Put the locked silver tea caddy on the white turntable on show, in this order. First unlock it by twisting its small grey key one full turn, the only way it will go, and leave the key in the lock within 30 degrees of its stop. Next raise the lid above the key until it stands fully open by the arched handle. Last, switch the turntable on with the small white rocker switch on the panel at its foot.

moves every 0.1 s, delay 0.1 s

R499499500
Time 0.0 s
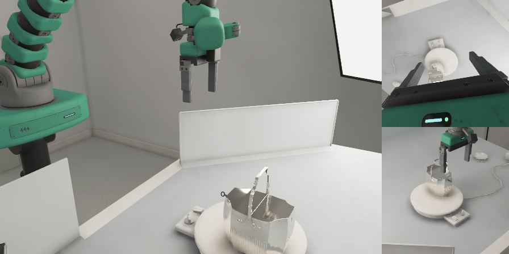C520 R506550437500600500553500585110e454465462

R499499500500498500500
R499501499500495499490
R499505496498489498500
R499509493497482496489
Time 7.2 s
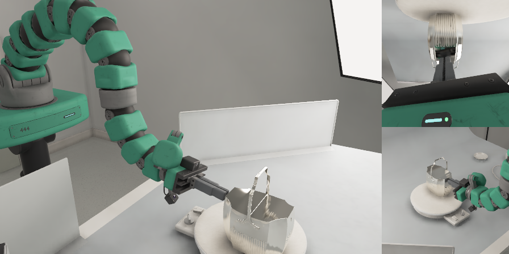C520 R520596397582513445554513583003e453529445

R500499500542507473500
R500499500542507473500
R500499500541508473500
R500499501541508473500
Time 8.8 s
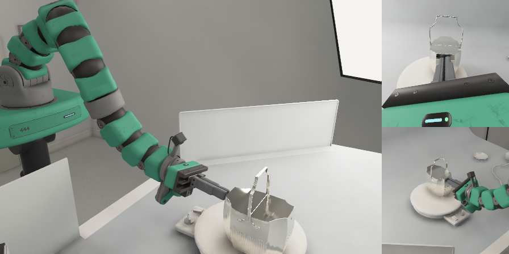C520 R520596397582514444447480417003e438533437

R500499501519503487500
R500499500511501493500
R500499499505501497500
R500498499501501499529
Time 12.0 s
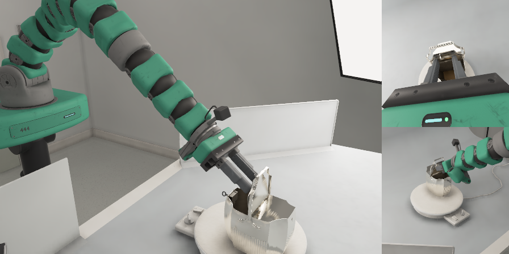C520 R533585389566558452441500419032e450506443

R503496498
R500498499
hold
hold
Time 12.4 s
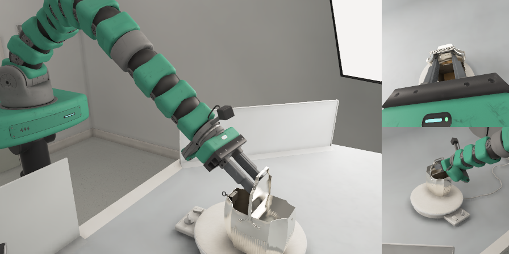C520 R534584388566557452441500419032e451507443

hold
R494498505501500501500
R488498511502499503500
R479499519503498505500
R472503529505498507495
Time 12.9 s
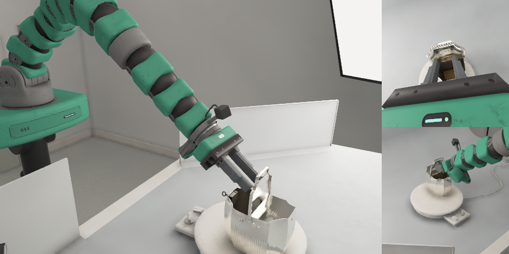C520 R532584390565559453441500419032e450504442

R469507534506498509500
R470512536507497510495
R472520536507497510500
R475525535507498510495
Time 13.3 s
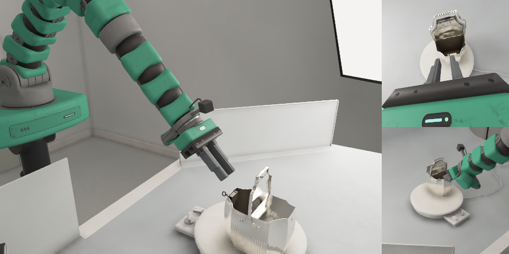C520 R520588404559570460444499417022e446494445

R480532533507497511500
R484536527506497510495
R488540521506498509500
R490539514506498509497
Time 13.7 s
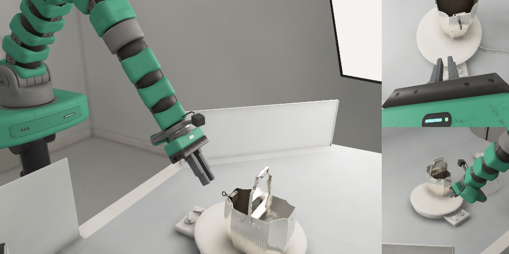C520 R511602418550581469448499415012e449496450

R494533508505498508500
R497525505504498505497
R497517503502499503500
R497510502502499502497
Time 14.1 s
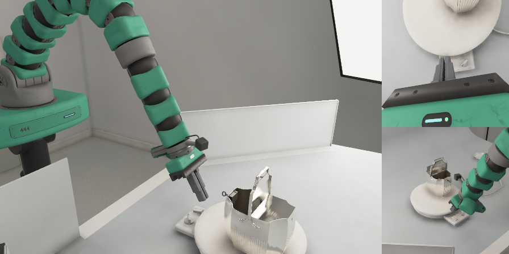C520 R509617423541588476450500414002e457505451

R499503502
R499499500500500500500
hold
hold
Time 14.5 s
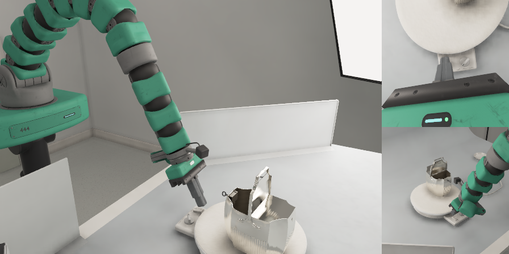C520 R508620423540589478451500413000e458508451

R501504499
R503510498
R502510498
R500507499
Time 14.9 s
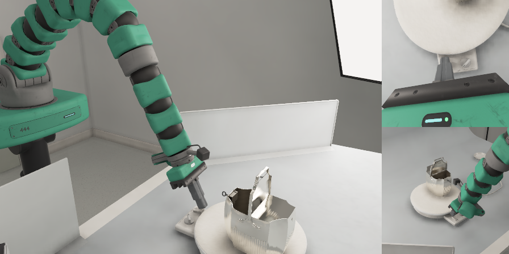C520 R509623423539589478450500413000e459510451

R499505500
R500499500500500500510
R500499500500500500505
hold
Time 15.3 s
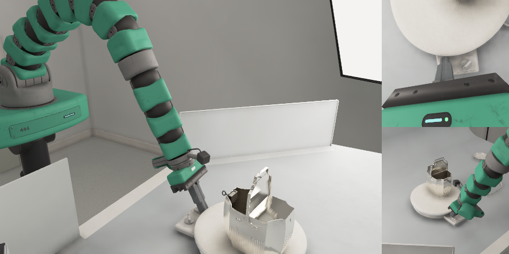C520 R509624422540589477450500413000e459511450

hold
hold
hold
hold
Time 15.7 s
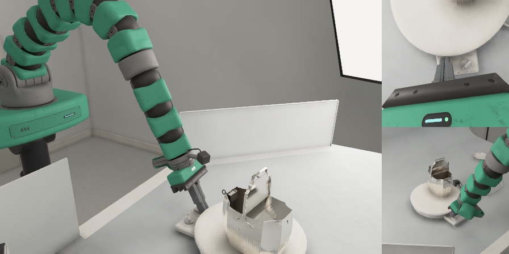C520 R509624422540589477450500413000e459511450

R497493502
R493486504
R485477508
R478470513500500500540
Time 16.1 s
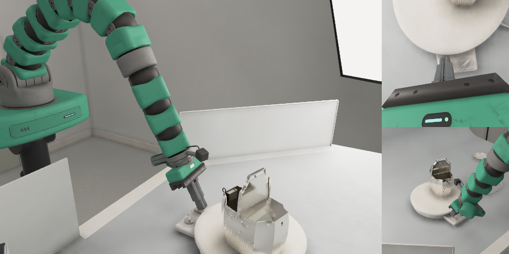C520 R508621423540589477450500413000e457509450

R474467515500500500540
R472469515500500501540
R472470515500500502540
R472472515500500501540
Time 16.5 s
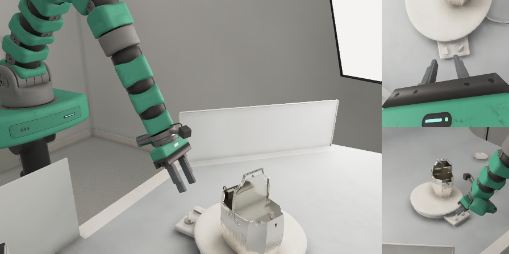C520 R497608429541588477451501413040e446495451

R478479511500501501540
R486487506500501501530
R494494503
hold
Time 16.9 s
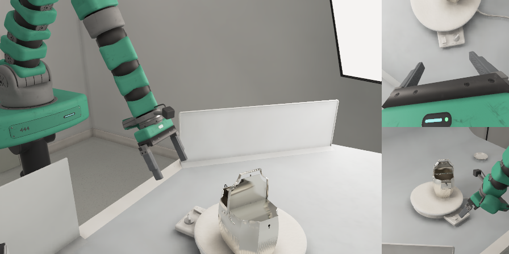C520 R488599434541588477450500413110e438485454

hold
hold
hold
hold
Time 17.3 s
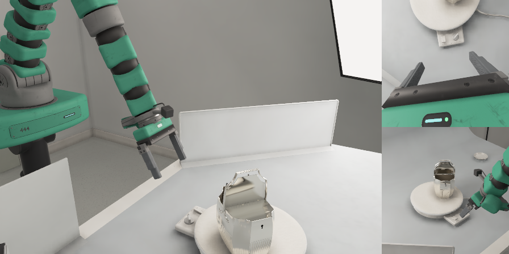C520 R487599434540589477450500413110e438485455

hold
hold
hold
hold
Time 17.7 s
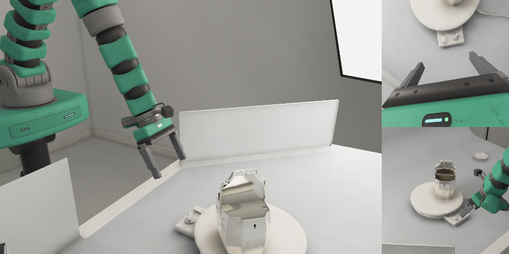C520 R487599434540589477450500413110e438485455

hold
hold
hold
hold
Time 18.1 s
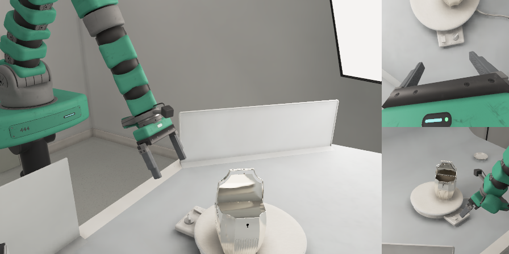C520 R487599434540589477450500413110e438485455

hold
hold
hold
hold
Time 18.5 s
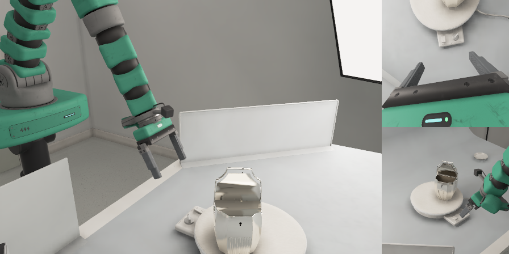C520 R487599434540589477450500413110e438485455

hold
hold
hold
hold
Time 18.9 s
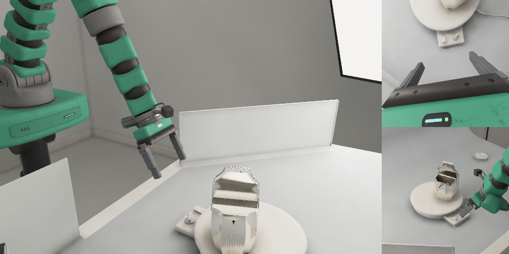C520 R487599434540589477450500413110e438485455

hold
hold
hold
hold
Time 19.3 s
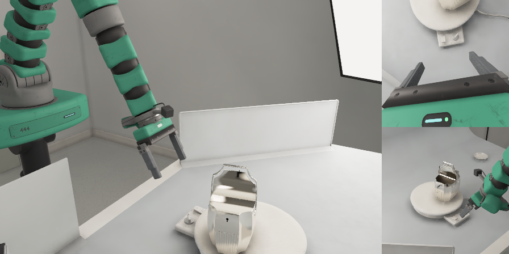C520 R487599434540589477450500413110e438485455

hold
hold
hold
hold
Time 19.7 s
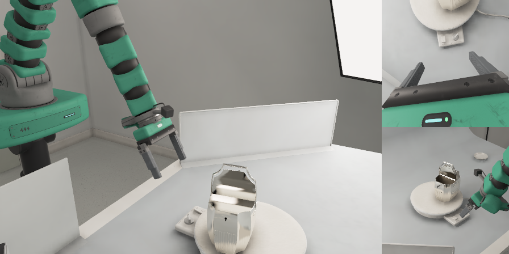C520 R487599434540589477450500413110e438485455

done
